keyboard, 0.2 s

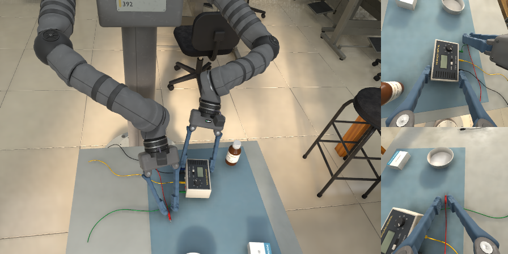R 22 718 383, 27 74 -61, -92 0 -40, 13. L 100 708 525, -11 81 -57, -99 -11 4, 71. Camera 743, 8 72 69, 99 -11 0

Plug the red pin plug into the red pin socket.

R> a1 f5 w1 L> x10
